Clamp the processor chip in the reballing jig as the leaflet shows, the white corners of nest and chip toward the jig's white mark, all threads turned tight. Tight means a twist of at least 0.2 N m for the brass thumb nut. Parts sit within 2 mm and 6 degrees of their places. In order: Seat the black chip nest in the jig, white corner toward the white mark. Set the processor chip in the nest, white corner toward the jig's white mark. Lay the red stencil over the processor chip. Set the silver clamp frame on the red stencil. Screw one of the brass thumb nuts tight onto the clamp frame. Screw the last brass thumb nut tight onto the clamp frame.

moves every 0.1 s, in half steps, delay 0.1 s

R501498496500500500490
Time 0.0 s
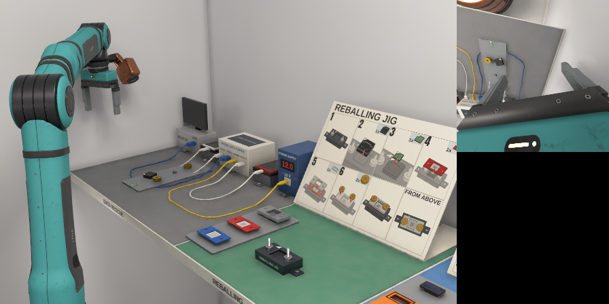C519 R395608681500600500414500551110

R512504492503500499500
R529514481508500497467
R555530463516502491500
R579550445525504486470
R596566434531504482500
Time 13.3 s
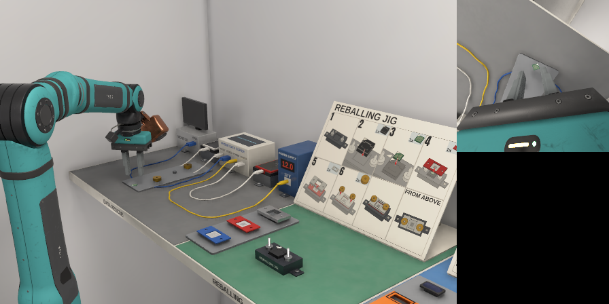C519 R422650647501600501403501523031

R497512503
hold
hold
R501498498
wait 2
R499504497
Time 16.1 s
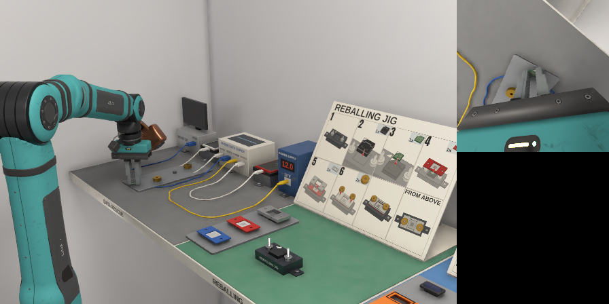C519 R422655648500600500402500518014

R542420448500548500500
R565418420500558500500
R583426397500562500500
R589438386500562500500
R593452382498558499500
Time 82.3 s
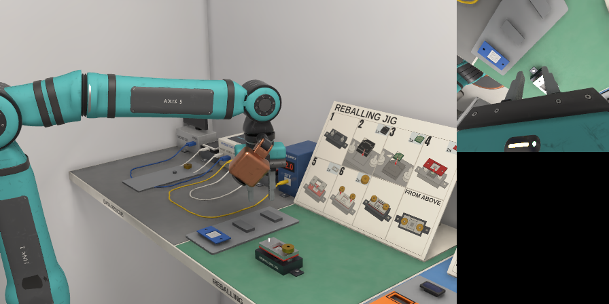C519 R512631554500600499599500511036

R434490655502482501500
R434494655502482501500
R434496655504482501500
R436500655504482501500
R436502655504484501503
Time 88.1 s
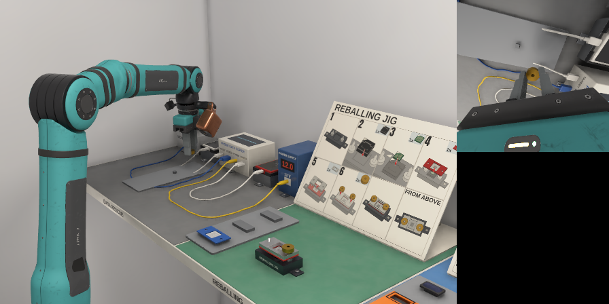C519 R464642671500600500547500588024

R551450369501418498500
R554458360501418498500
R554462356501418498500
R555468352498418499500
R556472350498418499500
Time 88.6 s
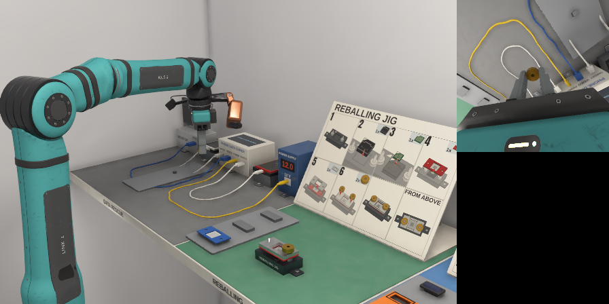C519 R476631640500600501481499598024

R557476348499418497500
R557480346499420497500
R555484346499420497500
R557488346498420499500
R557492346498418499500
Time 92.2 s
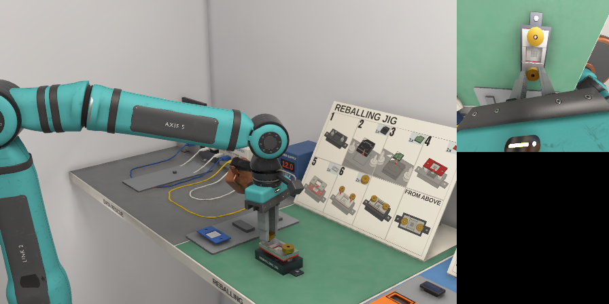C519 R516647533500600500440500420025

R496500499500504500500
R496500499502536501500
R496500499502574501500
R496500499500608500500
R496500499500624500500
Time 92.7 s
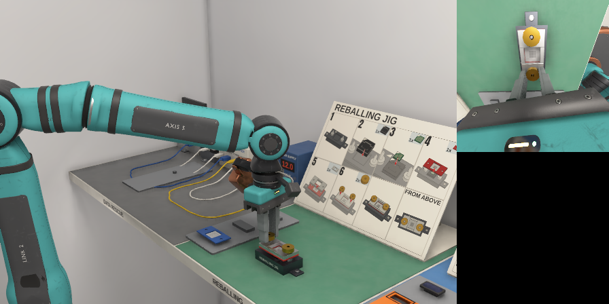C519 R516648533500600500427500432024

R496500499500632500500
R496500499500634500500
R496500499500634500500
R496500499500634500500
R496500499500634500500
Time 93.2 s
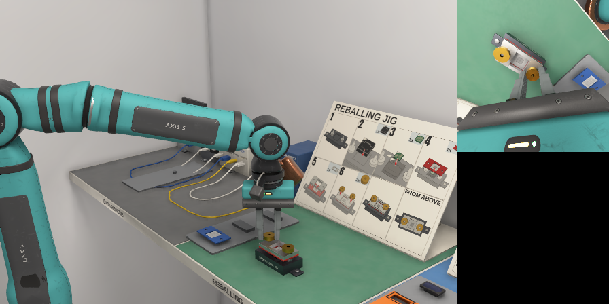C519 R516648533500600500401500510024

R496500499500634500500
R494500498500632500500
R494500498500632500500
R494500498500634500500
R494500500500634500500
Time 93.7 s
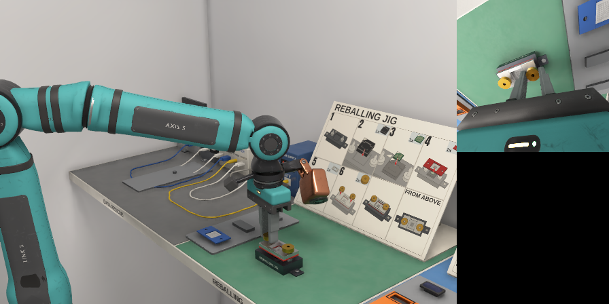C519 R516648533500600500463500593024

R494500500500634500500
R494500500502632501500
R494500500502634501500
R494500500501634503500
R496500500501634503500
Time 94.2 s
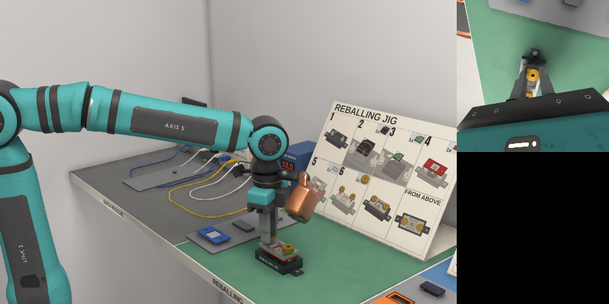C519 R516648533501600500558499582024

R496500500501634503500
R496500500501634503500
R496500500501634503500
R496500500502632501500
R496500500502632501500
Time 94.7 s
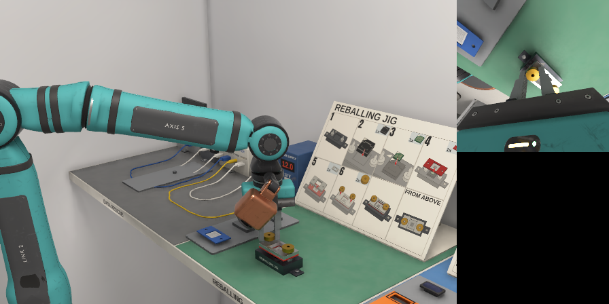C519 R516648533501600500600499496024

R496500500502634501500
R496500500502632501500
R496500500502616501500
R496500500502594501510
R496500500502558501509
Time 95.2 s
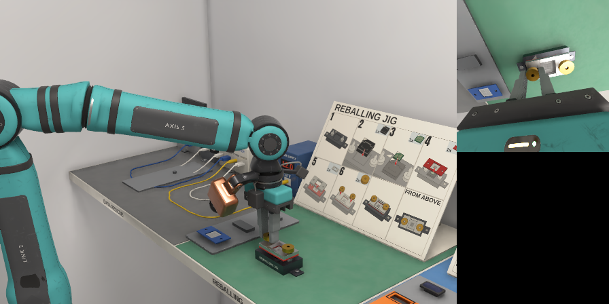C519 R516648533501600499560499420024

R498498499502528501500
hold
R498498499502496501500
R498498499500462500500
R498498499500424500500
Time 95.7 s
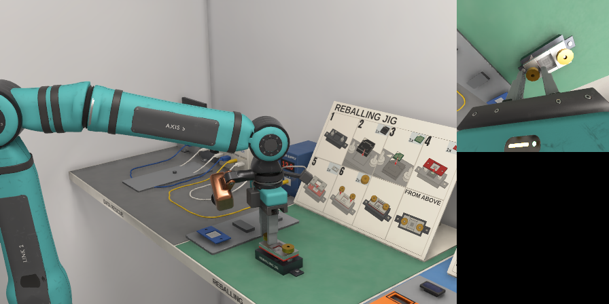C519 R516648533500600500530500405033

R498496499501390498500
R498498499501374498500
R496498499501368498500
R496498499498364499500
R496496500498364499500
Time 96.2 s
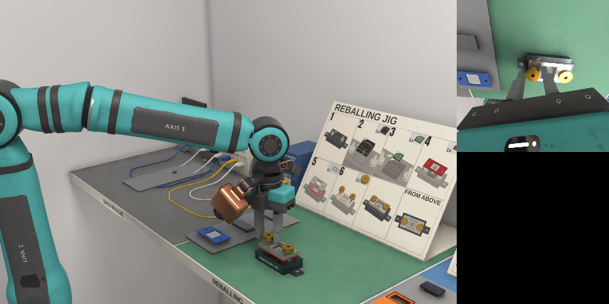C519 R516648533500600501587500450033

R497496501498364499500
R498498499500366500500
R498498499501366498500
R498498499501366498500
R498498499501366498500
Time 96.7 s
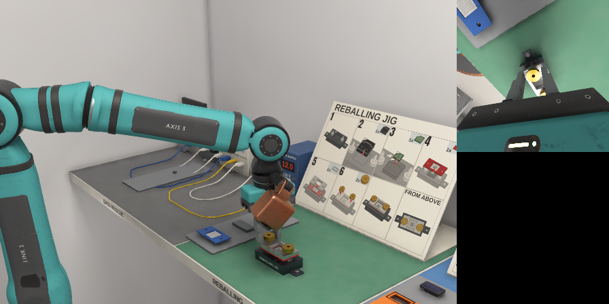C519 R516648533499600500588500548033

R498498499498364499500
R498498499498364499500
R496496499501364498500
R496496499501366498500
R496498499501366498500
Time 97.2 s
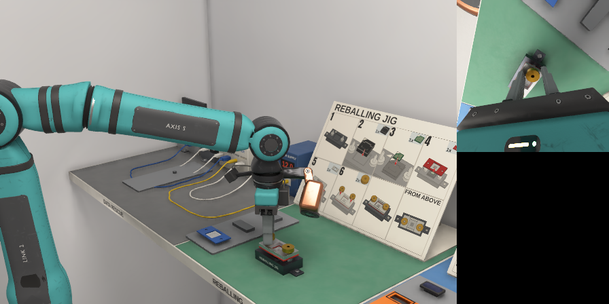C519 R516648533500600500506500600033

R498498499500366500500
R498498499500366500500
R498498499500366500500
R498498499500366500500
R498498499500364500500
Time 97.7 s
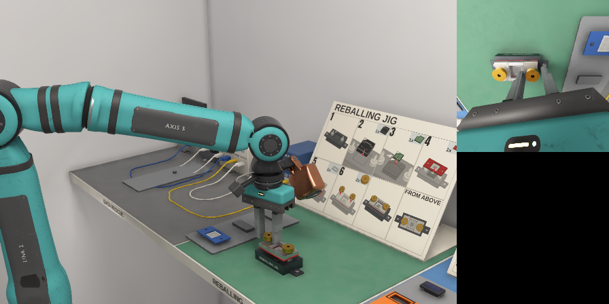C519 R516648533500600500419500558033

R498496499500364500500
R498496499500366500500
R496496499500366500500
R498498499500368500500
R498498499500382500500
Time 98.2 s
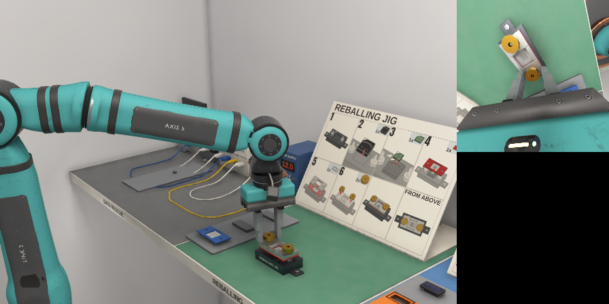C519 R516648533500600500408500462033

R498498499500406500500
R498498499500442500500
R496498499500472500500
hold
R498498499500500500488
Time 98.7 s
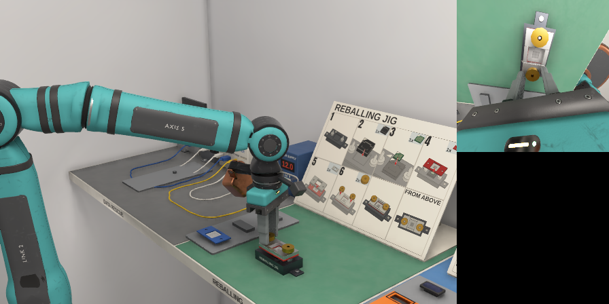C519 R516648533500600500449501414033

hold
hold
hold
hold
hold
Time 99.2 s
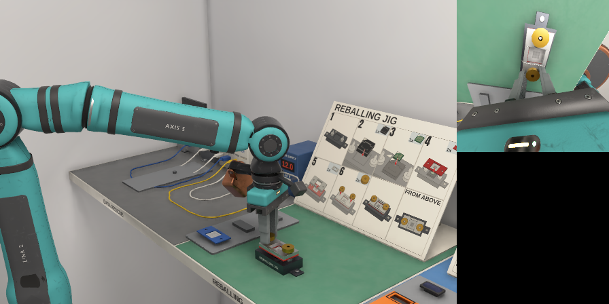C519 R516648533500600500449500414026

hold
R496498499500500500494
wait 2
R496498499500538500500
R496498499500578500500
R496498499500614500500
R496498499500628500500
R496498499500634500500
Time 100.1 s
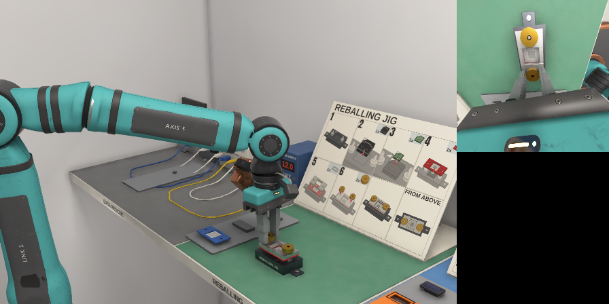C519 R516648533500600500428500430026

R496498499500636500500
R496498499502636501500
R496498499502636501500
R496498499500636500500
R496498499500636500500
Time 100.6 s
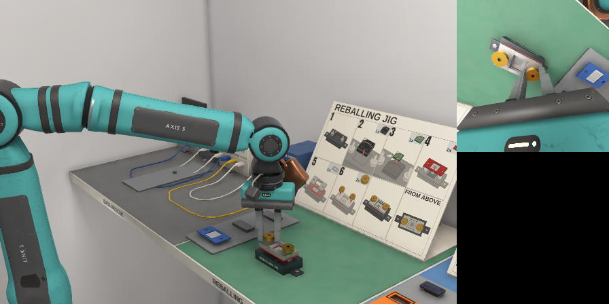C519 R516648533500600501405500532026

R496498499500636500500
R496498499500638500500
R496498499499638502500
R496498500500636500500
R496498500500636500500
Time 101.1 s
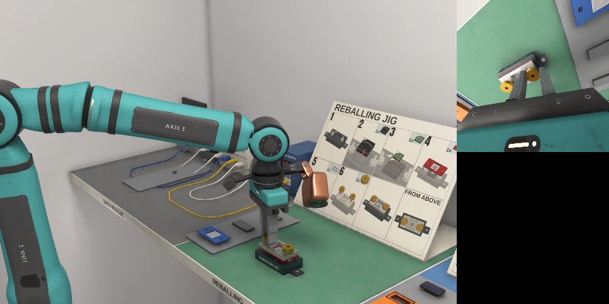C519 R516648533500600500477500597026

R496498500500636500500
R496498500502636501500
R496498500502636501500
R496498500502636501500
R496498500502636501500
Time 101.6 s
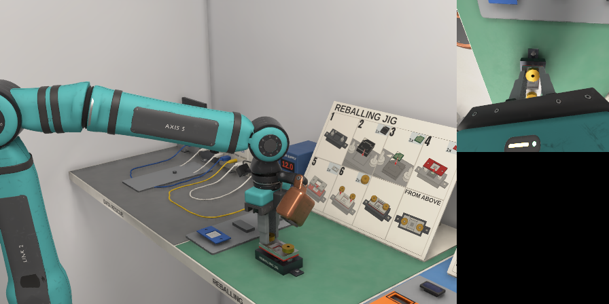C519 R516648533501600500563500578026

R496498500502636501500
R496498500502636501500
R496498500502636501500
R496498500502636501500
R496498500502636501500
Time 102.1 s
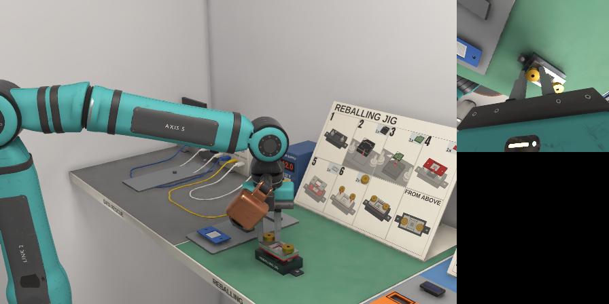C519 R516648533501600500598499478026

R496498500502634501500
R496498500502618501500
R496498500502596501510
R496498500502560501507
R496498500502530501500
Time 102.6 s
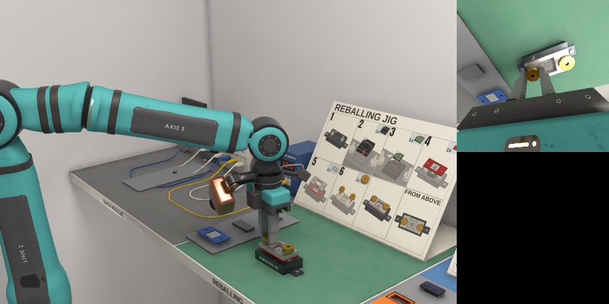C519 R516648533501600499541499409027

hold
R498498499502496501500
R498496499500462500500
R498496499500424500500
R498496499500390500500
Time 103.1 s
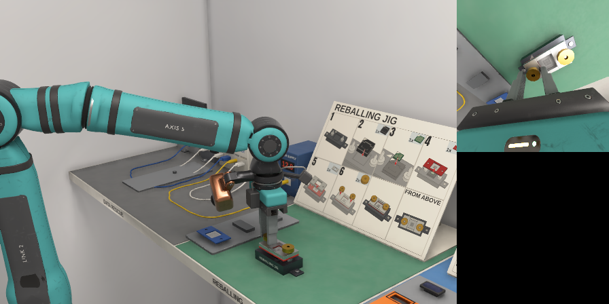C519 R516648533500600500534500406033

R498498499500374500500
R498498499498366499500
R498498499498364499500
R496498499498364499500
R496498499500366500500
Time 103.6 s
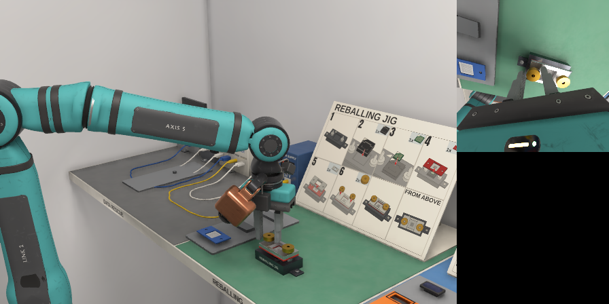C519 R516648533500600500595500469033

R498498499501366498500
R498498499501366498500
R498498499501366498500
R496498499498366499500
R498496499500366500500
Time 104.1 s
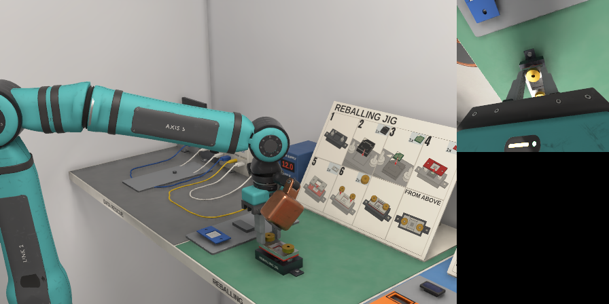C519 R516648533500600500583500556033

R498496499500364500500
R498496499501364498500
R496498499501366498500
R496498499501366498500
R498498499500366500500
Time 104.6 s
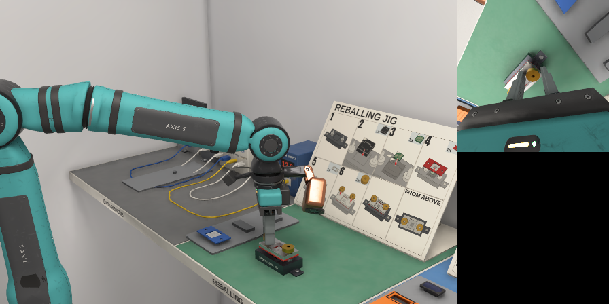C519 R516648533500600500487500599033

R498498499500364500500
R498498499500366500500
R498498499500366500500
R498498499500366500500
R498498499500364500500
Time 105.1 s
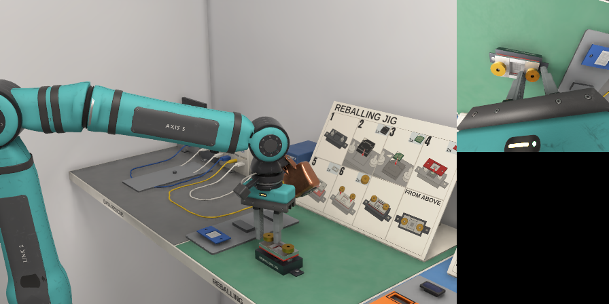C519 R516648533500600500409500541033

R496498499500364500500
R496496499500366500500
R498496499500370500500
R498496499500384500500
R498498499500404500500
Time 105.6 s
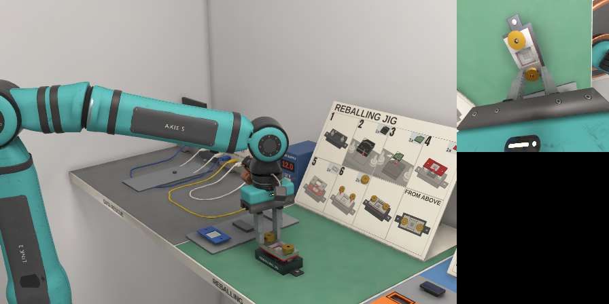C519 R516648533500600500416500445033

R498498499500440500500
hold
hold
R498498499500500500489
hold
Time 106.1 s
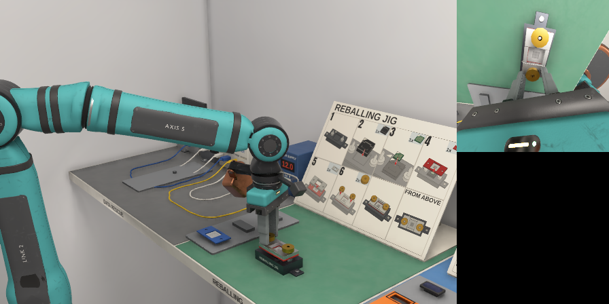C519 R516648533500600500448500414033

hold
R496498499
hold
R496498499500500500493
R496498499500500500504
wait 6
R496498499500538500500
R496498499500578500500
R496498499502614501500
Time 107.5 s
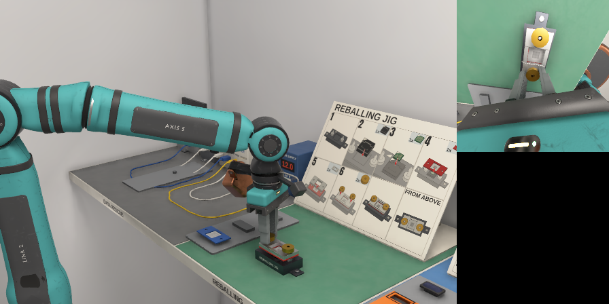C519 R516648533500600500445500416026

R496498499502628501500
R496498499502634501500
R496498499500636500500
R496498499500636500500
R496498499500636500500
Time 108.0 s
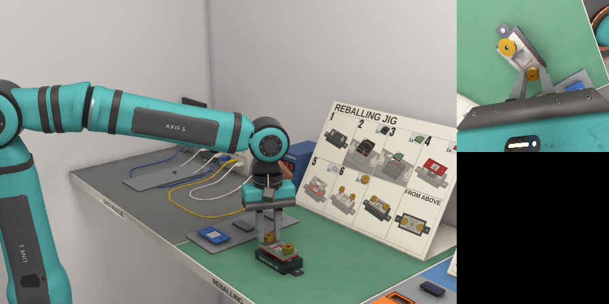C519 R516648533500600500400500493026

R496498499500636500500
R496498499500636500500
R494498498500636500500
R494498498500638500500
R494498498502638501500
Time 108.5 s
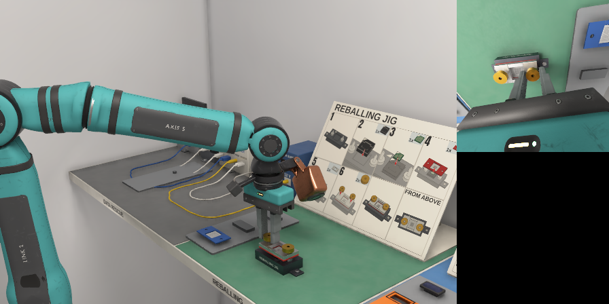C519 R516648533501600500441500580026

R494498500501636503500
R494498500501636503500
R496498500499636502500
R496498500499636502500
R496498500500636500500
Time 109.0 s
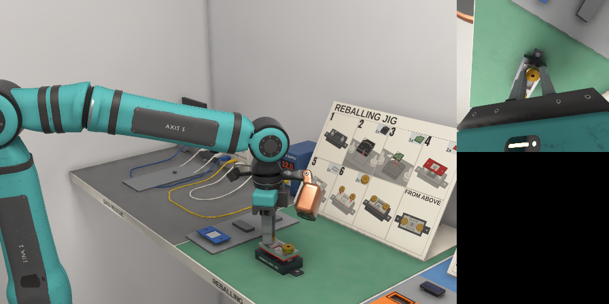C519 R516648533500600500537500593026

R496498500500636500500
R496498500502636501500
R496498500502636501500
R496498500502636501500
R496498500502636501500
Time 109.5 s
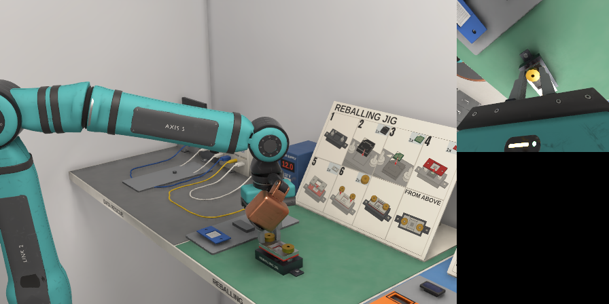C519 R516648533501600500598499518026

R496498500502636501500
R496498500502638501500
R496498500502634501500
R496498500502618501500
R496498500502596501510
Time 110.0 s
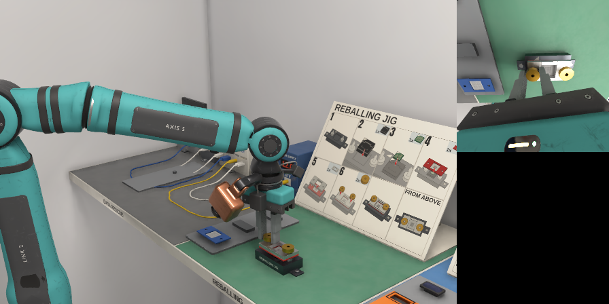C519 R516648533501600499567499426026

R496498500502560501507
R496498499502530501500
hold
R498498499500496500500
R498498499500462500500
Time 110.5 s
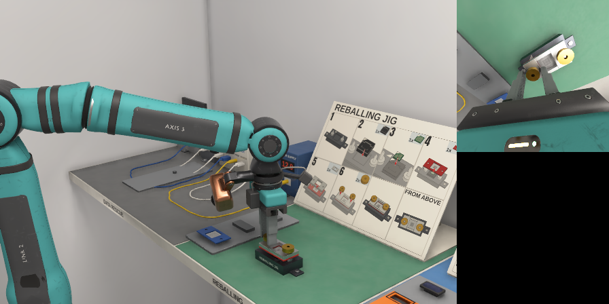C519 R516649533500600500529500404033

R497498501500424500500
R498496499500390500500
R498496499500374500500
R498496499500366500500
R498498499500366500500
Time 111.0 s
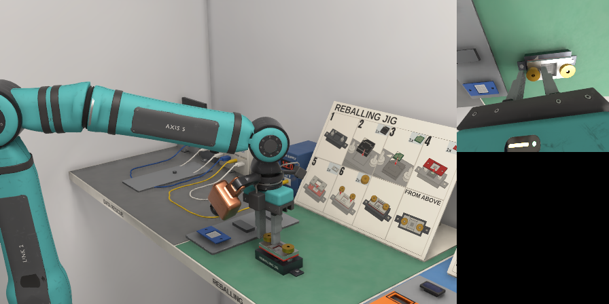C519 R516648533500600500575500433033

R498498499501366498500
R498498499501366498500
R496498499499364497500
R496498499499364497500
R496498499498364499500
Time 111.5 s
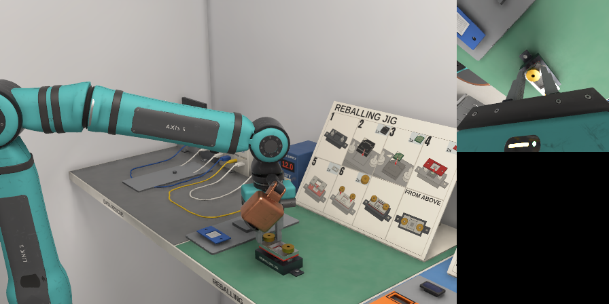C519 R516648533500600501598500518033

R498498499500366500500
R497498501500366500500
R497498501501366498500
R498496499501366498500
R498496499501366498500
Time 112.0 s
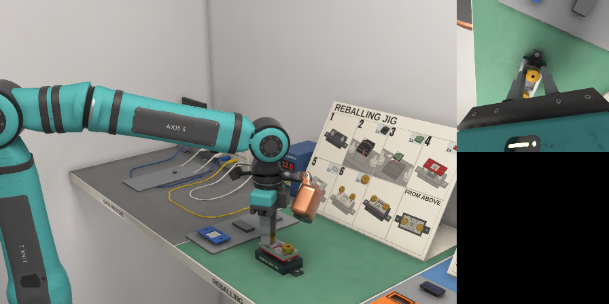C519 R516649533499600500537500593033

R498496499500366500500
R496498499500364500500
R496498499500364500500
R498498499501366498500
R498498499501366498500
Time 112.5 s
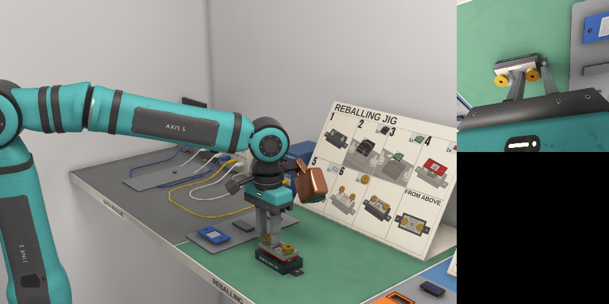C519 R516649533500600500432500574033

R498498499500366500500
R496498499500366500500
R498498499500366500500
R498498499500366500500
R498496499500368500500
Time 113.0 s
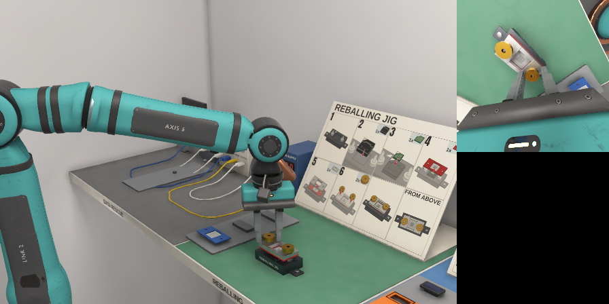C519 R516649533500600500402500482033

R498498499500382500500
R498496499500404500500
R498498499500440500500
hold
hold
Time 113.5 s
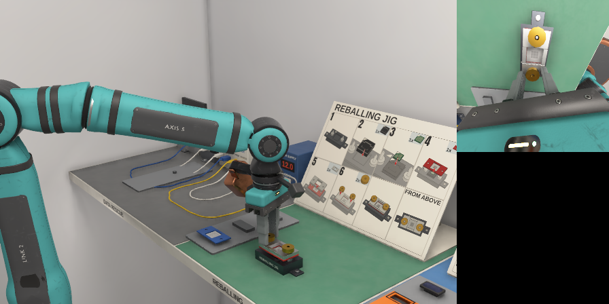C519 R516648533500600500446501416033

R496498499500500500488
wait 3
R496498499500500500494
hold
hold
R496498499500538500500
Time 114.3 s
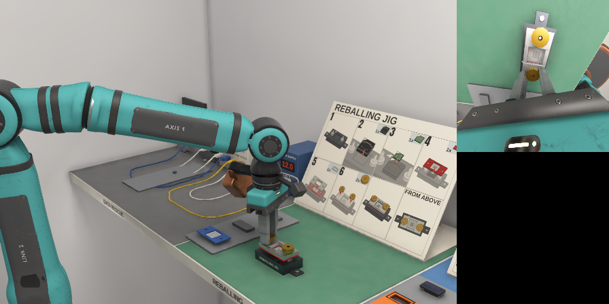C519 R516649533500600501448501414025

R496498499500578500500
R496498499500616500500
R496498499500628500500
R497498497500634500500
R497498497500636500500
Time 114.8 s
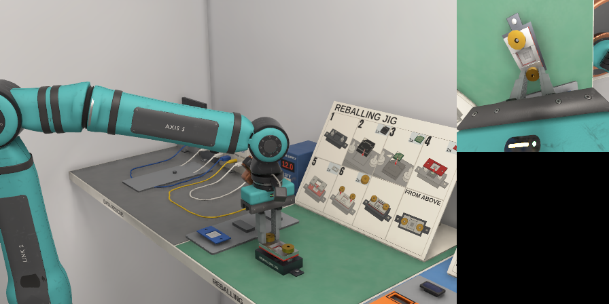C519 R516649533500600500407500463024

R497498497500638500500
R497498497500638500500
R494498498500636500500
R494498498500636500500
R494498498502636501500
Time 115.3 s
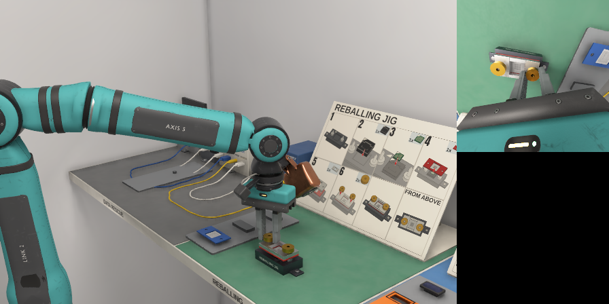C519 R516649533500600500414500551024

R494498498502638501500
R494498498502638501500
R494498498499636502500
R494498500499636502500
R494498500501636503500
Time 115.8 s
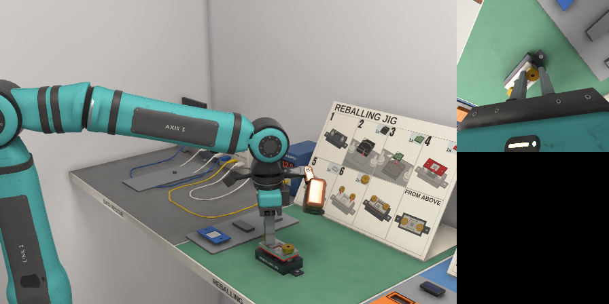C519 R516649533501600500508500600024

R494498500501638503500
R494498500501636503500
R494498500501636503500
R494498500502636501500
R496498500502638501500
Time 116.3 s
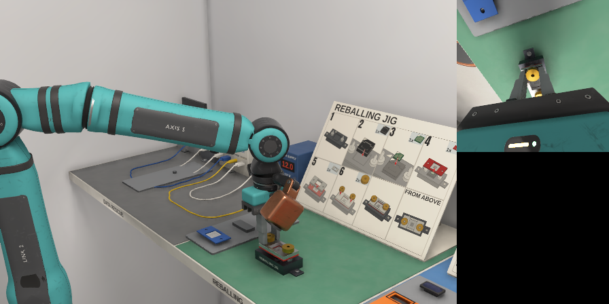C519 R516649533501600500589500546024

R495498502502638501500
R495498502502636501500
R495498502502636501500
R496498500502636501500
R497498501502634501500
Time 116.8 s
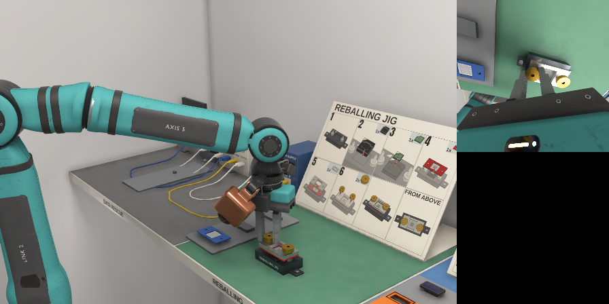C519 R516649533500600499586499449024

R497498501503618499500
R497498501503596499510
R497498501503560499509
R498498499502530501500
hold
